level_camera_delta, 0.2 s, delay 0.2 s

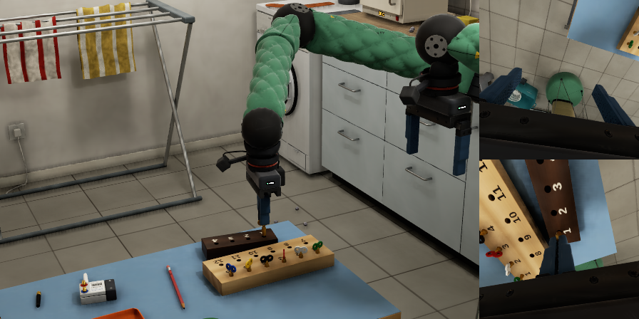R 30 763 1573, 0 100 0, -25 0 97, 2. L 327 524 1306, 0 100 0, -48 0 88, 110. Camera 1698, -1 37 93, 100 3 0

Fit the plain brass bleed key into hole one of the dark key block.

R500510500500500500498 L500500500500500500500
